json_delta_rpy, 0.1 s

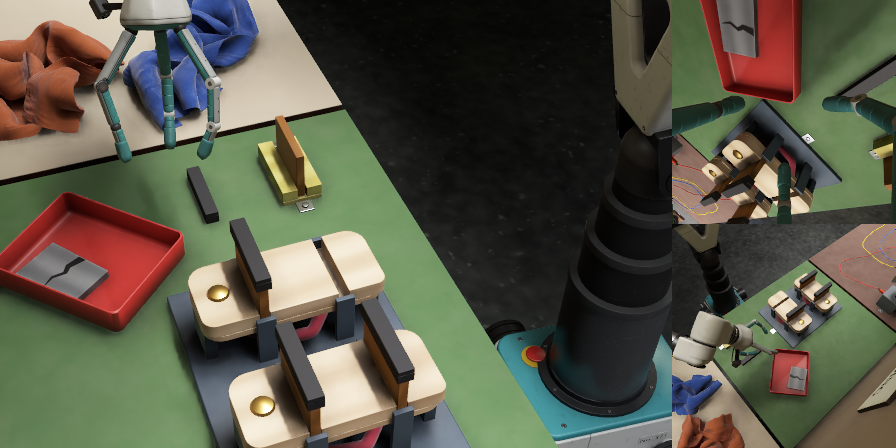R 658 -58 142, 8 47 -88, -93 -29 -24, 90, tips 0 -52 199, 44 26 199, -44 26 199. Camera 699 919 922, -18 -70 -69, -97 25 1

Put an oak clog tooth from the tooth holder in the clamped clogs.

{"arm": {"position": {"x": -22.3, "y": -9.1, "z": -1.6}, "rotation": {"roll": -3.4, "pitch": 1.0, "yaw": -1.6}, "grip": 0.52}}
